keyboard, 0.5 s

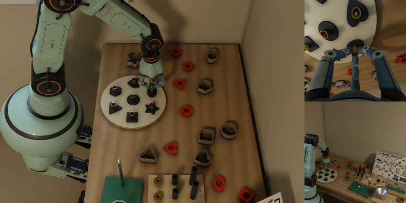R -5 1127 920, 1 100 -1, 86 0 52, 13, tips 0 -15 145, 12 6 146, -12 7 146. Base. Camera 1987, 0 80 60, 100 0 0

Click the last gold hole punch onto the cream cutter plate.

> d1 f6 s1 x13 thumb 0 12 -7 index -14 -7 -11 middle 13 -9 -11
